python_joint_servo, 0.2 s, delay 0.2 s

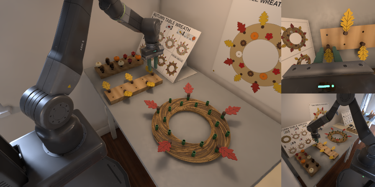R joints -18 48 76 -5 57 119, 625 79 82, -1 -7 -100, -99 15 0, 28. Torso joints 425. Base. Camera 71 -503 618, 46 58 -67, 77 -64 -3
arm.servo_j([-0.307, 0.840, 1.331, -0.096, 0.998, 2.085])
arm.gripper.move(0.028)
torso.move(0.425)
base.move(0.000, 0.000, 0.000)

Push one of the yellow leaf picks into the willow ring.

arm.servo_j([-0.304, 0.884, 1.346, -0.101, 0.934, 2.088])
